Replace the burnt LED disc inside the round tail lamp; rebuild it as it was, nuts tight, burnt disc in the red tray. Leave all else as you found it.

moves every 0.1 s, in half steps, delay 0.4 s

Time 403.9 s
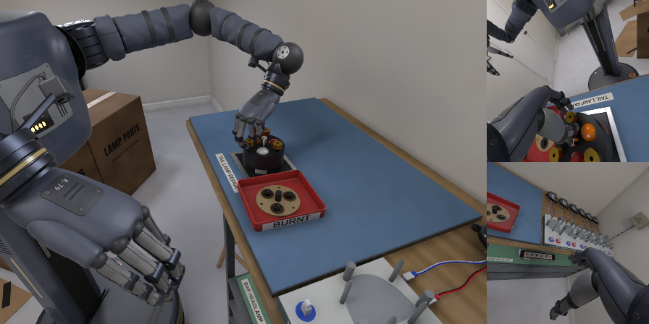C536 R465571304500600500598500482096t515488623i521606624m504606625r487607622l472604602e395554249 L503597414500600500575500566028t518475624i524431625m505433625r491460561l478459555e469535480

L513452592500432500500e431490586
L514460602500424500500e418496588
L515464605500422500500r500499501e416498578
L515462600500426500500
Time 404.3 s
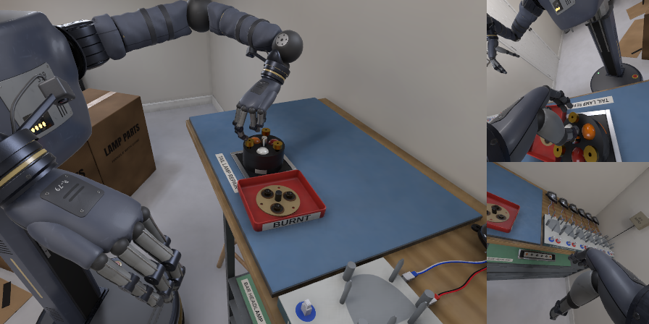C536 R465571304500600500598500482096t515488623i521606624m504606625r487607622l472604602e395554249 L504590417500600500568500573037t516479624i524427625m506427625r491460564l479460558e466532485

L515464593500430500500
L512470576500440500500
L507480551500460500500
L506490528502480501500
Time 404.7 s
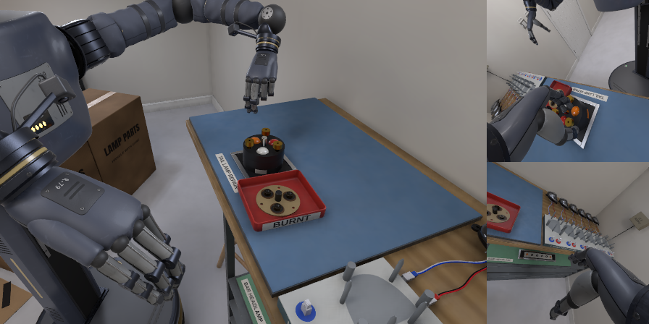C536 R465571304500600500598500482096t515488623i521606624m504606625r487607622l472604602e395554249 L507581439500600500520500598037t516479624i524427625m506427625r490460565l479461559e449531503

L503496511502492501500
hold
hold
hold
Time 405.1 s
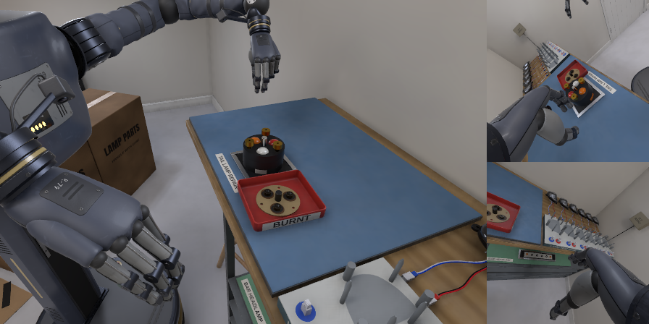C536 R465571304500600500598500482096t515488623i521606624m504606625r487607622l472604602e395554249 L510574455500600499478501597037t515479624i524427625m506427625r490460566l479461559e437534512

L498488487500494500500
L495476470500484500500
L489480438500468500500
L485492411500452500500e499482497
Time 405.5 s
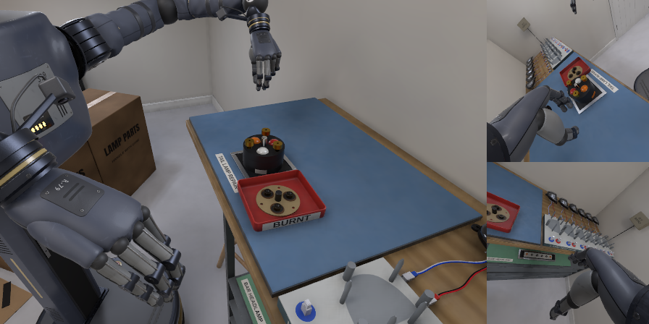C536 R465571304500600500598500482096t515488623i521606624m504606625r487607622l472604602e395554249 L510574456500600500474500597037t515479624i524427625m506427625r490460566l479461559e436534513

L481498398500444500500e507470490
L480502395500442500500
L482516396500442500500
L484534401498444499500
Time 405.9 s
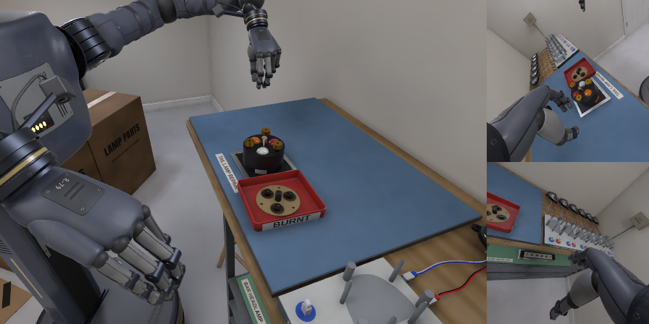C536 R465571304500600500598500482096t515488623i521606624m504606625r487607622l472604602e395554249 L509571450500600500462500592037t515479624i524427625m506427625r490460566l479461559e435533513

L488558419498454499500
L490578441497466501500
L494578468497480501500e538504470
L498564487498490499500e523508482
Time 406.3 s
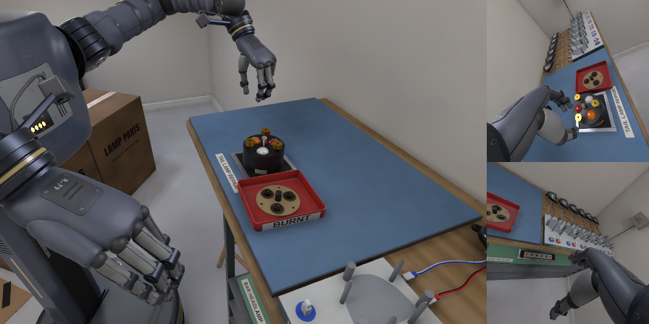C536 R465571304500600500598500482096t515488623i521606624m504606625r487607622l472604602e395554249 L505572428500600501428499569037t515479624i524427625m506427625r490460566l479461559e440525508

L499538497e511508492
L500516500500498500500e505508498
hold
hold
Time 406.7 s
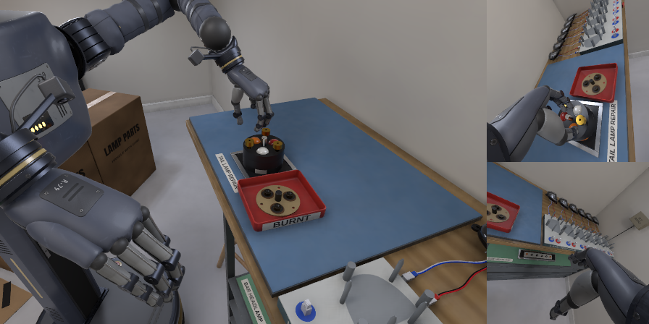C536 R465571304500600500598500482096t515488623i521606624m504606625r487607622l472604602e395554249 L503586414499600501413499549037t515479624i524427625m506427625r490460566l479461559e451522499

hold
hold
L499510502t500496500i500504500m500504500
L501522503t500493499m500503499
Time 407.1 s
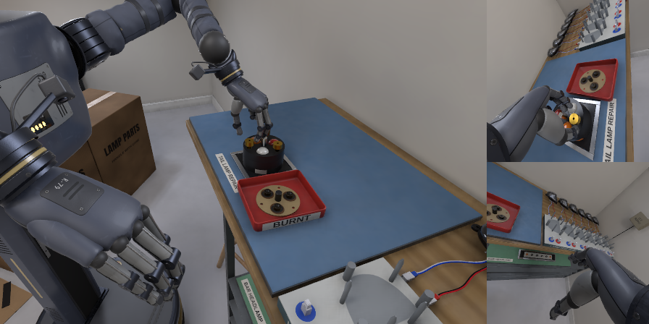C536 R465571304500600500598500482096t515488623i521606624m504606625r487607622l472604602e395554249 L503592414500600500412500547037t515479624i524427625m506427625r490460566l479461559e452523498

L502524501t499497500m500502500
L502518501t500493499i499504499m500503499r500500499
L500512500t501485496i499508498m500508498r500500497l500500498
L498508499t500502500i500499500m500500501r500500501l500500501
Lt500506501r500500501
